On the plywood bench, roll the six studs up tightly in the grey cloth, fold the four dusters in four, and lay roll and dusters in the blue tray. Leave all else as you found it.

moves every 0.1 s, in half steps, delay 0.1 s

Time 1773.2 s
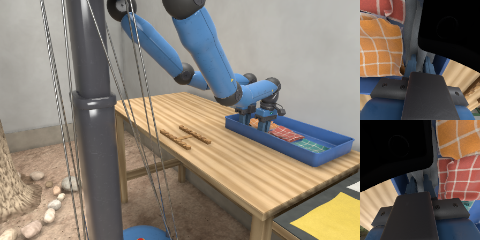C519 R599615531495600500583504555020e545551476 L583615556498600495417496444021e507546541

L500502500
R500502500
hold
hold
R500504500 L500504500
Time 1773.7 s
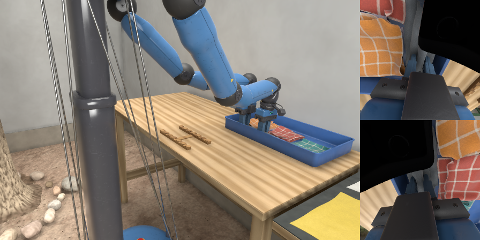C519 R599615532495600500583504555020e545552476 L583615556498600495417496444021e507546541

R500506500500500500490 L500506500500500500490
R500506500500500500490 L500506500500500500490
R500506500500500500490 L500506500500500500490
L500506500498500501492
L500506500498500501492
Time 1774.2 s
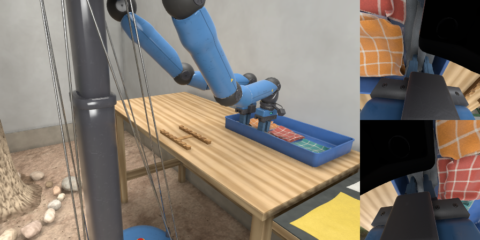C519 R599615532495600500583504555020e545551476 L584615556499600495417496445015e507546541

L500506500501500502492
R499506498499500503492
R499506498499500503492
R499506498500500500492
hold
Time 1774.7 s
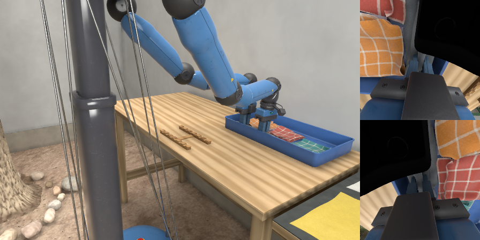C519 R599615532495600500584504555015e545551476 L584615556498600495417496445015e508546541

hold
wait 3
L500506500
R499504498 L500504500
R499502498 L500502500
R499500498 L500500500
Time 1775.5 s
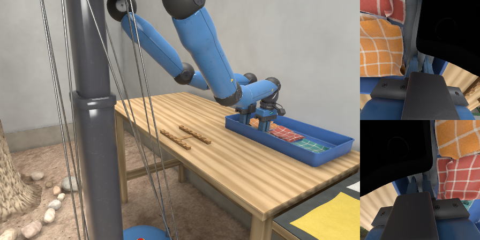C519 R599615532495600500584504555015e545552476 L584614556498600495417496445015e508546541

R499496498 L500498500
R499494498 L500494500
R499490498 L500490500
R499488498 L500490500
R499488498 L500488500
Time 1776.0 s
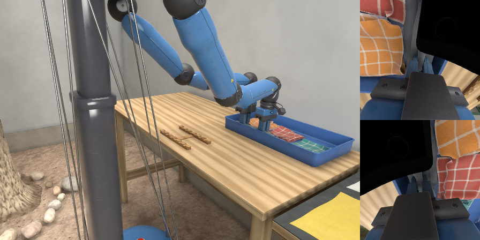C519 R599614532495600500584504555015e545552475 L583613556498600495417495445014e507546541

R500486500 L500488500
R500484500 L501488502
R500486500 L501488502
R497488499 L498488501
R497486499 L498488501
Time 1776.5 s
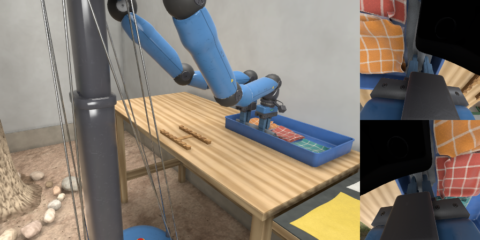C519 R599611532495600500584504555015e545552475 L583611556498600495417495445014e507546541

R497488499 L500488500
R499488498 L500488500
R499486498 L500486500
R497486499 L500486500
R497486499 L498486501
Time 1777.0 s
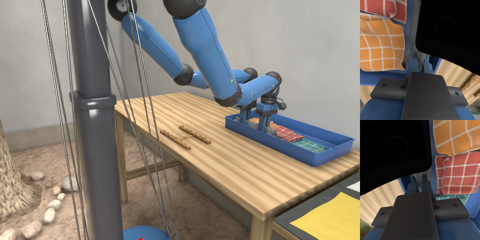C519 R599608531495600500584504555015e545552475 L583608556498600495417495445014e507547541

R497486499 L500486500501498497500
R499484498502500499500 L500484500
R497484499 L500484500501498497500
R497482499 L498484501
R497482499501498497500 L497482499501498497500
